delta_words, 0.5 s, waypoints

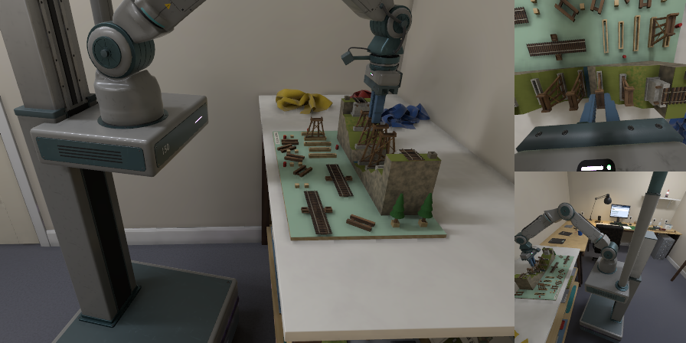R 298 307 871, 0 100 1, -3 -1 100, 15. Base. Camera 440, 0 47 88, 100 0 0

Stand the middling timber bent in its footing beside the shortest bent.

R down 1 open 13 B500500500
